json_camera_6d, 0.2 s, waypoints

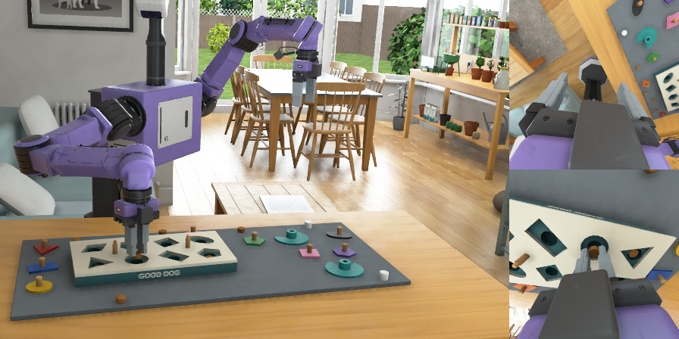R -280 188 1483, -5 96 26, -74 14 -66, 19. L 149 -211 1909, -5 96 26, -45 21 -87, 94. Base. Camera 658, 5 -96 -26
{"right": {"position": [-0.280, 0.188, 1.483], "rotation": [0.668, 0.226, -0.709, -0.742, 0.137, -0.656], "gripper": 0.019}, "left": {"position": [0.149, -0.211, 1.909], "rotation": [0.892, 0.162, -0.422, -0.449, 0.213, -0.868], "gripper": 0.094}, "base": [0.000, 0.000, 0.000]}

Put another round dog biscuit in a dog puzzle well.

{"right": {"position": [-0.280, 0.193, 1.484], "rotation": [0.668, 0.226, -0.709, -0.742, 0.137, -0.656], "gripper": 0.016}, "left": {"position": [0.149, -0.211, 1.909], "rotation": [0.892, 0.161, -0.421, -0.448, 0.213, -0.868], "gripper": 0.094}, "base": [0.000, 0.000, 0.000]}
